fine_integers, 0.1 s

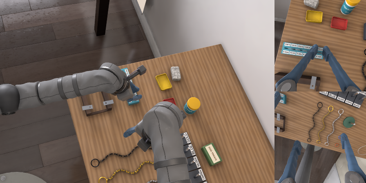R 497 -272 236, 0 0 -100, 0 -100 0, 124. L 687 -90 69, 49 -21 -85, -45 -89 -4, 15. Camera 177 -327 1211, 41 19 -89, 69 -71 16
49725,-27177,23645,-31414,10,-8,12400,68698,-9006,6921,28453,-6974,8334,1473

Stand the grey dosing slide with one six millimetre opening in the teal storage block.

49722,-27183,23646,-31416,14,-12,12400,68698,-9007,6621,28449,-6980,8342,984
